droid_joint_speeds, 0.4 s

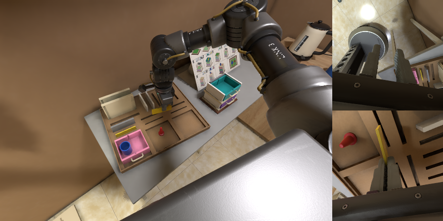R joints 97 26 -114 101 -68 2 80, 518 -204 97, 1 0 -100, 99 -11 1, 3. L joints 151 52 -134 125 -77 32 -147, 399 385 347, 0 0 -100, 87 -50 0, 26. Torso joints 826. Base. Camera 118 -31 644, 55 -26 -79, -42 -91 0

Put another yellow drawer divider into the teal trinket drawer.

[0.20, 0.46, 0.05, 0.15, -0.17, 0.11, 0.39, 1.00, 0.00, 0.00, 0.00, 0.00, 0.00, 0.00, 0.00, 0.77, -0.001, 0.000, 0.000, 0.000]
